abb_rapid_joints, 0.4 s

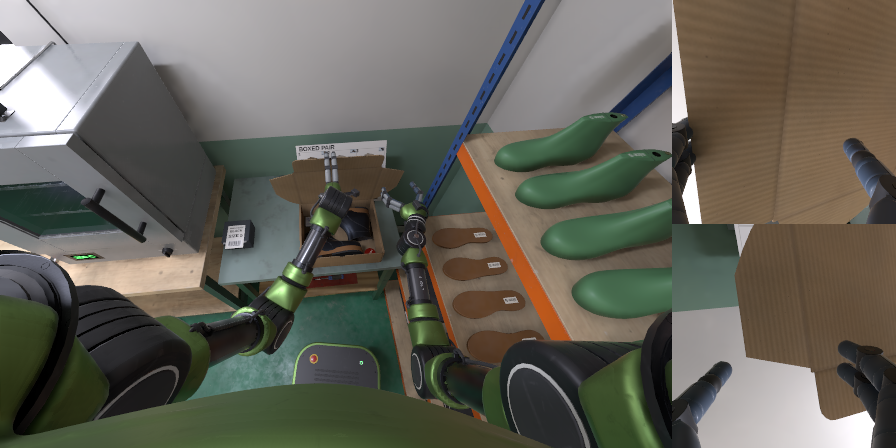R joints -3 0 88 -84 -21 -8, 686 -183 1124, 92 38 -9, -38 92 0, 100, tips 0 -59 146, 12 58 146, -12 58 146. L joints -24 11 98 -21 -75 33, 690 67 1176, 97 15 -18, -18 -3 -98, 126, tips 0 66 146, 12 -81 141, -12 -81 141. Torso joints 826. Base. Camera 95 4 1817, 52 4 -85, 7 -100 0
T_ROB_R: MoveAbsJ [-2.9,-0.4,88.3,-84.3,-20.5,-7.6], vmax, fine, tool0;
T_ROB_R: g_MoveTo 99.9;
T_ROB_R: Set_thumb [0.0,-58.9,145.7];
T_ROB_R: Set_index [11.5,58.2,146.5];
T_ROB_R: Set_middle [-11.5,57.9,146.5];
T_ROB_L: MoveAbsJ [-24.4,11.5,97.5,-21.0,-75.3,32.6], vmax, fine, tool0;
T_ROB_L: g_MoveTo 126.1;
T_ROB_L: Set_thumb [0.0,66.1,145.8];
T_ROB_L: Set_index [11.5,-80.6,140.7];
T_ROB_L: Set_middle [-11.5,-80.7,140.7];
Set_torso [826.3];
Set_base [0.0,0.0,0.0];

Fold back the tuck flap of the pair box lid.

T_ROB_R: MoveAbsJ [-2.9,-0.4,88.4,-83.8,-20.6,-8.2], vmax, fine, tool0;
T_ROB_R: g_MoveTo 100.0;
T_ROB_R: Set_thumb [0.0,-58.2,146.2];
T_ROB_R: Set_index [11.5,58.6,146.5];
T_ROB_R: Set_middle [-11.5,58.4,146.4];
T_ROB_L: MoveAbsJ [-25.1,8.9,92.2,-21.8,-69.6,35.9], vmax, fine, tool0;
T_ROB_L: g_MoveTo 98.3;
T_ROB_L: Set_thumb [0.0,65.9,146.0];
T_ROB_L: Set_index [11.5,-48.2,149.4];
T_ROB_L: Set_middle [-11.5,-47.8,149.4];
Set_torso [825.3];
Set_base [-0.3,0.0,0.0];
